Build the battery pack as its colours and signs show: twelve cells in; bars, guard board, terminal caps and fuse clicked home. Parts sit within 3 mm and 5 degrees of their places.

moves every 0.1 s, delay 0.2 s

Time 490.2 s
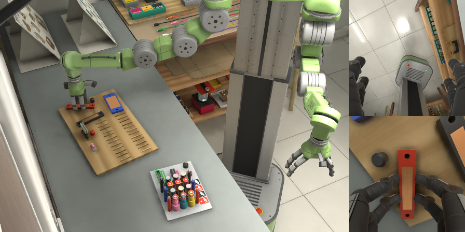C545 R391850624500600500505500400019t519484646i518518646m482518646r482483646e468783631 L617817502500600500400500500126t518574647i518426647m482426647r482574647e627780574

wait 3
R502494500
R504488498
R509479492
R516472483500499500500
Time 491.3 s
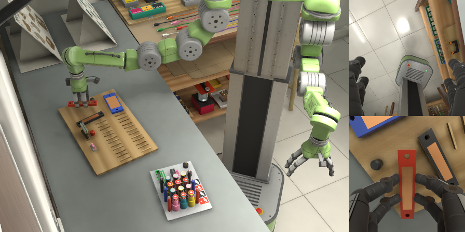C545 R399838615499600500507500400019t519484646i518518646m482518646r482483646e476786626 L617817502500600500400500500126t518574647i518426647m482426647r482574647e627780574

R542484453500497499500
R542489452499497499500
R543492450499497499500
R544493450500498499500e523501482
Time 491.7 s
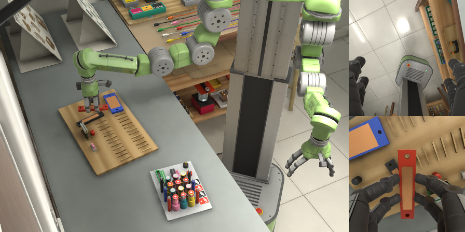C545 R415830596499600501511501401019t519484646i518518646m482518646r482483646e488786619 L617817502500600500400500500126t518574647i518426647m482426647r482574647e627780574

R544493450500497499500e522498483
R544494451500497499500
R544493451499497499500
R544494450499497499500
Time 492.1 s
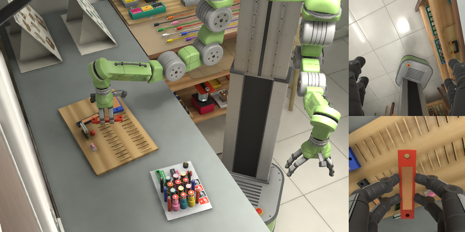C545 R433827575499600501515501401019t519484646i518518646m482518646r482483646e498786612 L617817502500600500400500500126t518574647i518426647m482426647r482574647e627779574

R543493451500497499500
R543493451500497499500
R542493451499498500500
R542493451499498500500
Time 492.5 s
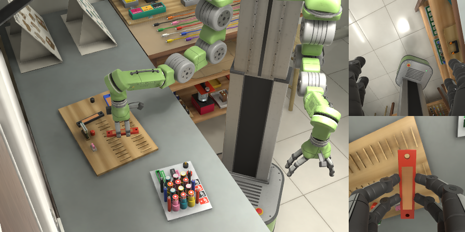C545 R451825554500600501519501402019t519484646i518518646m482518646r482483646e506783604 L618817502500600500400500500126t518574647i518426647m482426647r482574647e627780574

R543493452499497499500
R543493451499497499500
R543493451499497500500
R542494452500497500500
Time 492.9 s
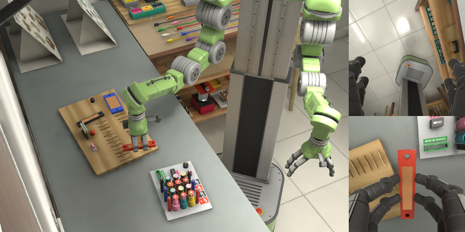C545 R468822534500600500523501403019t519484646i518518646m482518646r482483646e511778594 L618817502500600500400500500126t518574647i518426647m482426647r482574647e627780574

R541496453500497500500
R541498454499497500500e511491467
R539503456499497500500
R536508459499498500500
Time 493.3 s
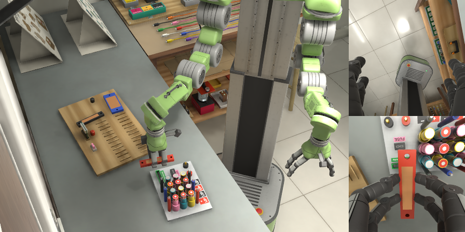C545 R486821513499600501527501404019t519484646i518518646m482518646r482483646e516773581 L618817502500600500400500500126t518574647i518426647m482426647r482574647e627780574

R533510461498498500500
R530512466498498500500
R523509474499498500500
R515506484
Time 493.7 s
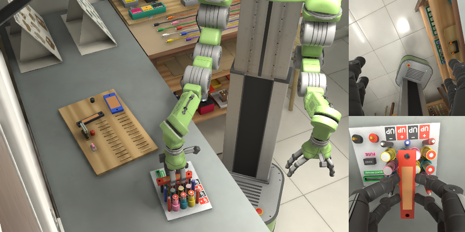C545 R501824495499600501530501405019t519484646i518518646m482518646r482483646e521769568 L618817502500600500400500500126t518574647i518426647m482426647r482574647e627780574

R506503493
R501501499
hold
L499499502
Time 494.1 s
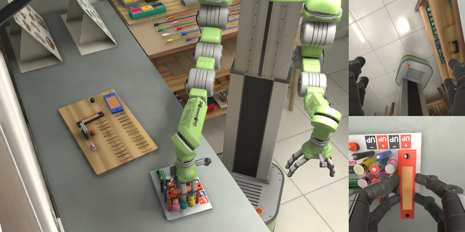C545 R507827489499600501531501405019t519484646i518518646m482518646r482483646e523767564 L618817502500600500400500500126t518574647i518426647m482426647r482574647e627780574

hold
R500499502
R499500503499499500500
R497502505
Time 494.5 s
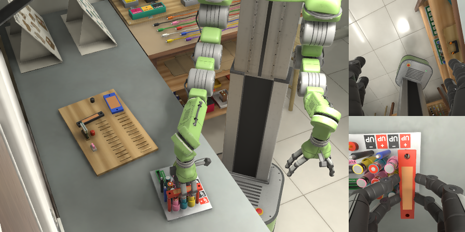C545 R507827489499600500531501405019t519484646i518518646m482518646r482483646e523767565 L618817502500600500400500500126t518574647i518426647m482426647r482574647e627780574

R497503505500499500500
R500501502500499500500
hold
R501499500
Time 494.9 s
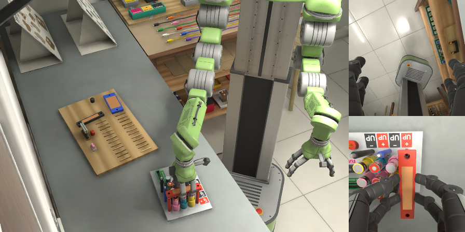C545 R506828490499600500533500405019t519484646i518518646m482518646r482483646e522769565 L618817502500600500400500500126t518574647i518426647m482426647r482574647e627780574

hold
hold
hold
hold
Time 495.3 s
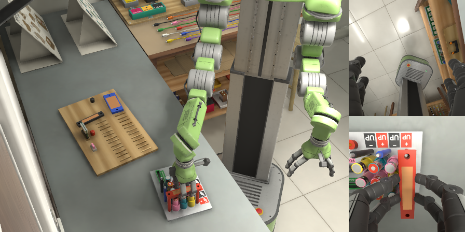C545 R506828489499600500533500406019t519484646i518518646m482518646r482483646e523768565 L618817502500600500400500500126t518574647i518426647m482426647r482574647e627780574

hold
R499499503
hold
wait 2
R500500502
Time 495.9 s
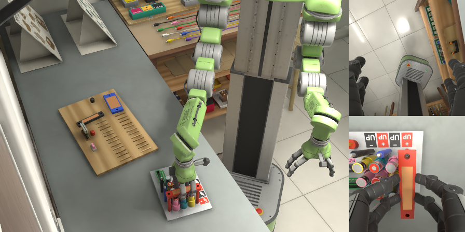C545 R506828489499600500533500406019t519484646i518518646m482518646r482483646e522769566 L618817502500600500400500500126t518574647i518426647m482426647r482574647e627780574

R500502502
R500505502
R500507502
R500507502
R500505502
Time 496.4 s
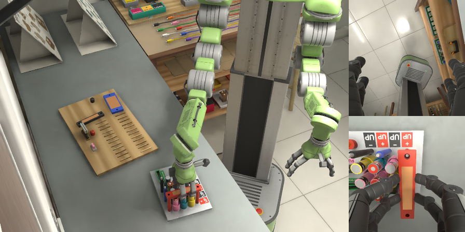C545 R506830489499600500533500406019t519484646i518518646m482518646r482483646e522770566 L618817502500600500400500500126t518574647i518426647m482426647r482574647e627780574

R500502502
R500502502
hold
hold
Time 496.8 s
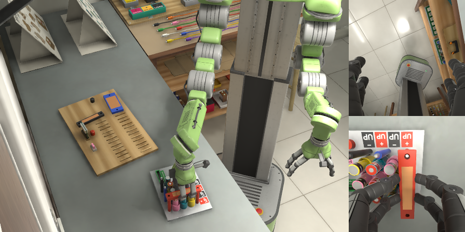C545 R506831489499600499533500406019t519484646i518518646m482518646r482483646e522770566 L618817502500600500400500500126t518574647i518426647m482426647r482574647e627780574

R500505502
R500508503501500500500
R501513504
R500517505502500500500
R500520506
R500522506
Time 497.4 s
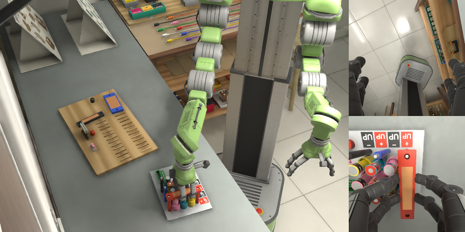C545 R506832489499600499533500406019t519484646i518518646m482518646r482483646e522770565 L618817502500600500400500500126t518574647i518426647m482426647r482574647e627780574

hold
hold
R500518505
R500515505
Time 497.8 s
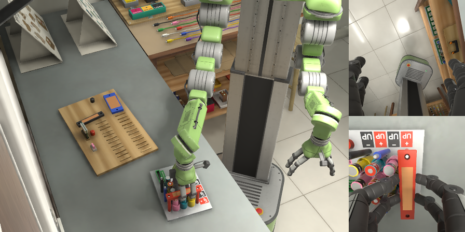C545 R506832489499600499533499406018t519484645i518518646m482518646r482483645e522770565 L618817502500600500400500500126t518574647i518426647m482426647r482574647e627780574

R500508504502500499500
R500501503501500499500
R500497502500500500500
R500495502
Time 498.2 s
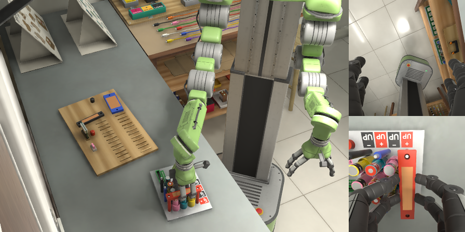C545 R506832489500600500533500406019t519484645i518518646m482518646r482483646e522770565 L618817502500600500400500500126t518574647i518426647m482426647r482574647e627780574

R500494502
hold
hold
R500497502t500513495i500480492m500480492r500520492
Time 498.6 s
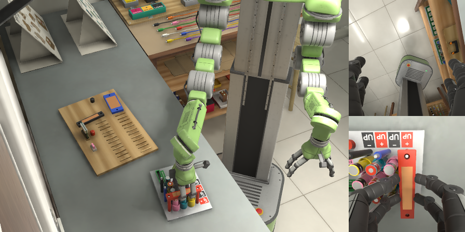C545 R506832489499600500533500406019t519483646i518518646m482518646r482483646e523770566 L618817502500600500400500500126t518574647i518426647m482426647r482574647e627780574

R500499502t500500499i500499500m500499500r500501500
Rt500499500i500501500m500501500r500499500
Rt500499500i500501500m500501500r500499500
Rt500499500i500501500m500501500r500499500
Rt500498499i500502499m500502499r500498499
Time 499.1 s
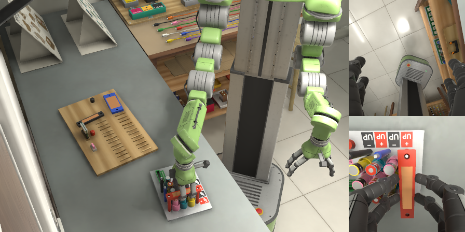C545 R506831489499600500533500406024t519481646i518521647m482520647r482480647e523770566 L618817502500600500400500500126t518574647i518426647m482426647r482574647e627780574

R499496503t500496499i500503499m500503499r500497499
R497491506t500498500
R489486515500499500500t500498500i500502500m500502500r500497500e495505508
R480485525500498500500t500498501m500502501
R470488537500497500500i500501501r500498501
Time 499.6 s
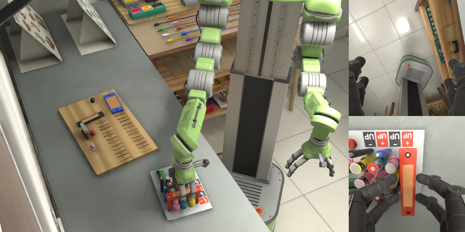C545 R505829490499600500533500406030t519478646i518523646m482523646r482478646e522770567 L618817502500600500400500500126t518574647i518426647m482426647r482574647e627780574

R462492545501497499500
R458496550501497499500
R457498550501497500500
R457502550501496500500
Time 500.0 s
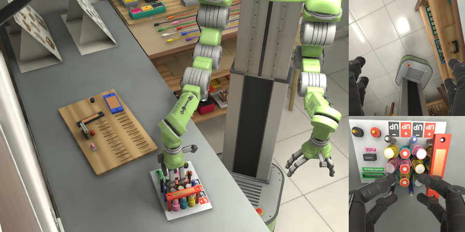C545 R491824506499600499537500407033t519476646i518525647m482524647r482475647e516776580 L618817502500600500400500500126t518574647i518426647m482426647r482574647e627780574

R457504550501496500500
R458506550501496500500
R458506549501497500500
R458507549501497500500
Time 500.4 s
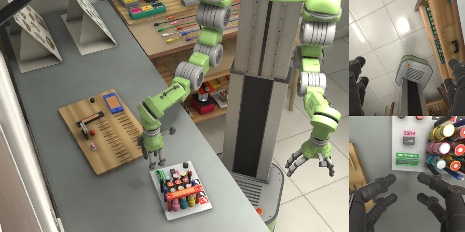C545 R473825526500600499542499409033t519476646i518525647m482524647r482475647e511781593 L617817502500600500400500500126t518574647i518426647m482426647r482574647e627780574

R458507550501497500500
R459506549501497501500
R459506549500496501500
R459506549500496500500
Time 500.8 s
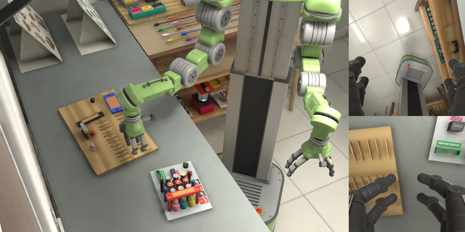C545 R455828546500600500546500411033t519476646i518525647m482524647r482475647e505785603 L617817502500600500400500500126t518574647i518426647m482426647r482574647e627780574

R459506548501497500500
R459506548501497501500
R459506548501497501500
R460507547500497501500
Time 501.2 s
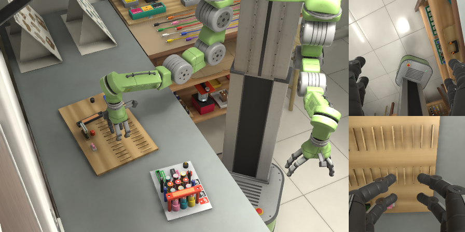C545 R438831566500600500550500414033t519476646i518525647m482525647r482475647e498787610 L617817502500600500400500500126t518574647i518426647m482426647r482574647e627780574

R462510545500497500500
R465513542500497501500
R466514540501497501500
R468514538501497501500
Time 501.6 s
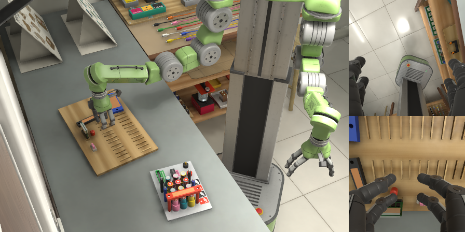C545 R420835585501600500554499416033t519476646i518525647m482525647r482475647e489788616 L617817502500600500400500500126t518574647i518426647m482426647r482574647e627780574

R470513535500498501500
R478510527500498501500
R486506518
R494502508
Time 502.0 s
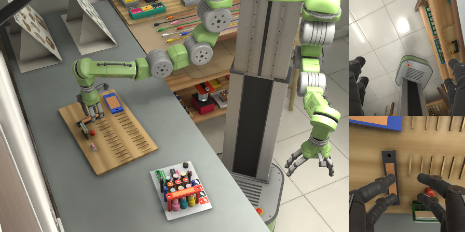C545 R407841601501600500557499418033t519476646i518525647m482524647r482475647e480787621 L617817502500600500400500500126t518574647i518426647m482426647r482574647e627780574

hold
hold
hold
hold
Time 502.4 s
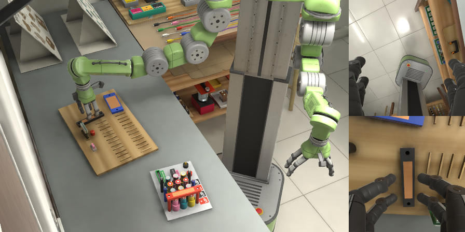C545 R404843604500600500558500419033t519476646i518525647m482525647r482475647e479787622 L617817502500600500400500500126t518574647i518426647m482426647r482574647e627780574

hold
Re500510500
R502498500
hold
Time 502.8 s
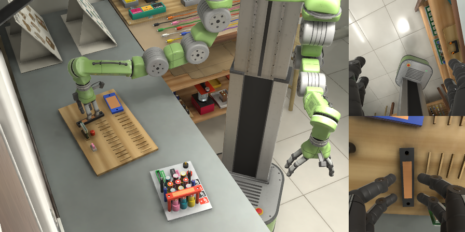C545 R404843604500600500558500419033t519476646i518525647m482525647r482475647e479788622 L617817502500600500400500500126t518574647i518426647m482426647r482574647e627780574

hold
R502499500
hold
R502502500
R502506501
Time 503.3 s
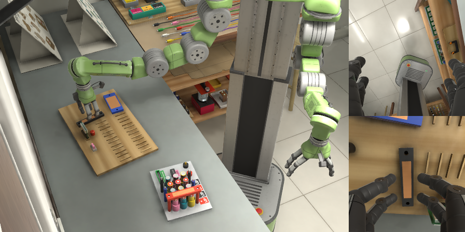C545 R404842603500600500558500419033t519476646i518525647m482525647r482475647e479788622 L617817502500600500400500500126t518574647i518426647m482426647r482574647e627780574

R502511501
R501515501
R501514501
R501509500
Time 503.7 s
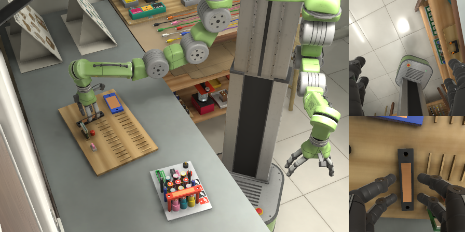C545 R404847604500600500558500419033t519476646i518525647m482525647r482475647e479790622 L617817502500600500400500500126t518574647i518426647m482426647r482574647e627780574

R501504501t500505500i500494500m500494500r500506500
R502501500t500510500i500489500m500489500r500511500
R502500501t500506498i500490497m500490497r500510497
Rt499514495i500478491m500478491r500523491
